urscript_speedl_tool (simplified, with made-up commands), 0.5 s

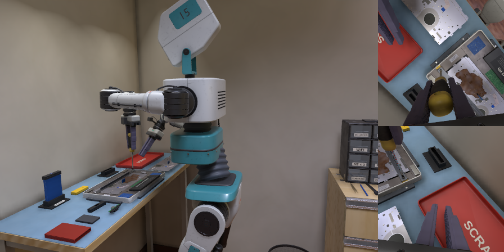R -284 377 1545, -53 78 -33, -53 0 85, 16. L -308 297 1390, 0 100 0, 63 0 -78, 33. Base. Camera 449, 0 14 99, 100 2 0

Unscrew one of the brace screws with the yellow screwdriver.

right: speedl(in_tool([0.000, 0.000, 0.000, 0.00, 0.00, 0.00]), a=5)
right: rq_move(223)
left: speedl(in_tool([0.000, 0.000, 0.000, -0.01, 0.00, -2.12]), a=5)
left: rq_move(209)
set_base([0.000, 0.000, 0.000])
